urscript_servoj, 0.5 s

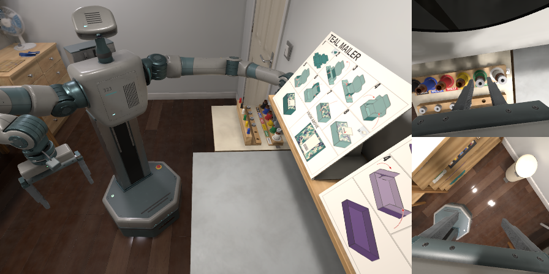R joints -25 120 31 127 -66 76 -131, 436 -372 235, 0 0 -100, 0 -100 0, 128. L joints 73 65 -65 71 80 -96 52, 610 629 86, 0 0 -100, 75 -66 0, 39. Torso joints 648. Base. Camera 1061 -334 856, -55 51 -66, 68 73 0
servoj([-0.4283, 2.0996, 0.5440, 2.2164, -1.1498, 1.3311, -2.2943]) # right
rq_move(0) # right
servoj([1.2738, 1.1402, -1.1400, 1.2362, 1.4018, -1.6785, 0.9053]) # left
rq_move(178) # left
set_torso([0.648])
set_base([0.000, 0.000, 0.0000])

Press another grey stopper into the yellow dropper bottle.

servoj([-0.4262, 2.1000, 0.5449, 2.2161, -1.1478, 1.3328, -2.2945]) # right
servoj([1.2838, 1.2552, -1.1586, 1.4425, 1.4650, -1.6946, 1.0077]) # left
set_torso([0.647])
set_base([0.000, 0.000, -0.0002])
